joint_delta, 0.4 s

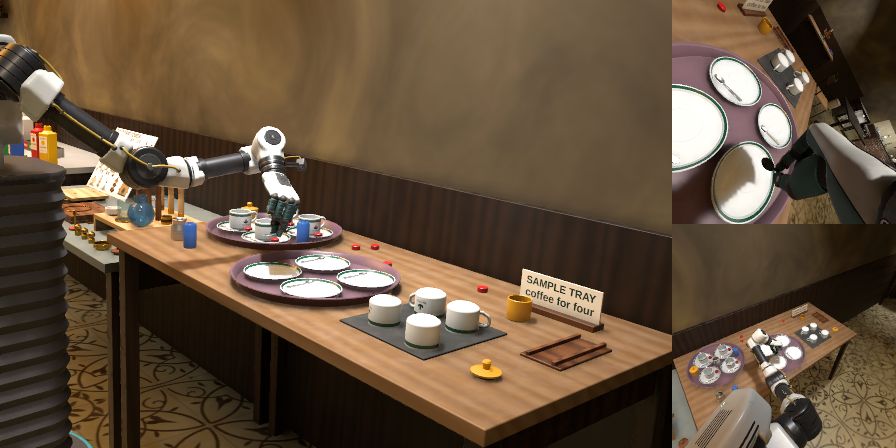R joints 46 17 53 -27 -105 71, 499 -488 915, -26 2 -97, -8 -100 0, 0, tips 15 36 125, 17 51 125, 7 44 68, -10 41 60, -21 40 54. Torso joints 369. Base. Camera -606 -1797 1320, 69 69 -22, 72 -70 5

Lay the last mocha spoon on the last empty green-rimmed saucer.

R500501499502501500501t501507498i500497499m500500500r500500500l500500500 B494546500
